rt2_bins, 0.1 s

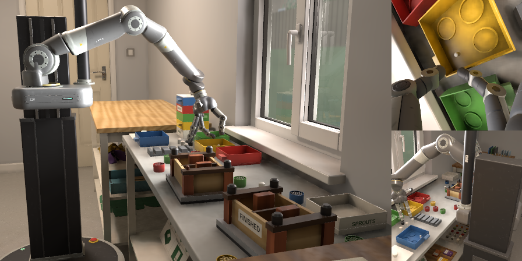R 59 720 834, 35 26 -90, -46 -78 -41, 20, tips 0 -33 176, 30 123 158, 0 11 178, -30 130 152. Base. Camera 1737 149 1176, -94 27 -18, 28 96 0

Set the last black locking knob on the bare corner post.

0 125 128 128 128 128 128 221 128 128 128 128 128 128 128 128 128 128 128 128 128 128 128
